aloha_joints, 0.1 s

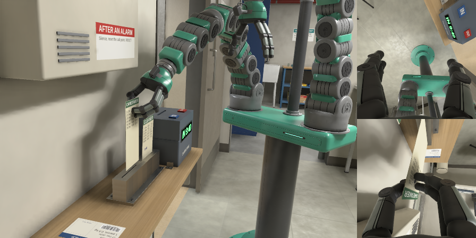R joints -7 16 -13 15 3 9 -88, 874 100 989, 71 16 -68, -40 89 -22, 0, tips 0 -10 146, 12 3 139, -12 3 139. L joints -5 3 0 19 1 32 96, 507 165 1156, 0 0 -100, 0 -100 0, 126, tips 0 75 145, 12 -74 147, -12 -74 147. Camera 1254 797 1165, -59 -77 -24, -80 60 4
[-0.092, 0.056, -0.008, 0.325, 0.016, 0.558, 1.668, 1.00, 0.000, 0.075, 0.145, 0.012, -0.074, 0.147, -0.012, -0.074, 0.147, -0.128, 0.279, -0.227, 0.254, 0.047, 0.151, -1.528, 0.00, 0.000, -0.010, 0.146, 0.012, 0.003, 0.139, -0.012, 0.003, 0.139]

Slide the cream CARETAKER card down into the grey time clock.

[-0.093, 0.056, -0.008, 0.325, 0.017, 0.558, 1.668, 1.00, 0.000, 0.075, 0.145, 0.012, -0.074, 0.147, -0.012, -0.074, 0.147, -0.168, 0.244, -0.226, 0.291, 0.071, 0.139, -1.524, 0.00, 0.000, 0.000, 0.142, 0.012, -0.004, 0.136, -0.012, -0.004, 0.136]
